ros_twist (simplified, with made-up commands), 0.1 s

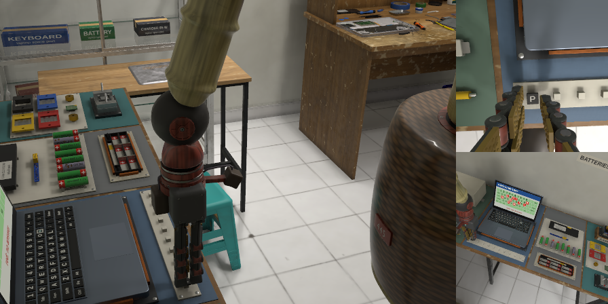R 540 -14 40, 0 0 -100, 15 -99 0, 20. Base. Camera 598 672 628, -16 -87 -47, -98 18 1

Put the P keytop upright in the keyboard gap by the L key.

twist: {linear: {x: 0.005, y: -0.002, z: -0.031}, angular: {x: 0.00, y: 0.00, z: 0.00}}
gripper: {position: 0.020}
cmd_vel: {linear: {x: 0.000, y: 0.000}, angular: {z: 0.00}}
